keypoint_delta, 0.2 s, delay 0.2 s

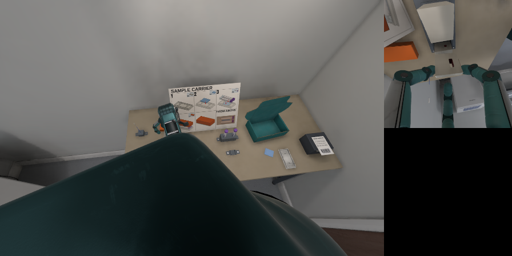R -160 749 399, -39 91 -14, -45 -32 -84, 45, tips 0 -35 152, 31 18 152, -18 10 148. Base. Head 64 60. Camera 1690, 0 87 50, 100 0 0

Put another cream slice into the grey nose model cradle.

R516509504493496486514507506t500512497i485492496m500500500 B500500500
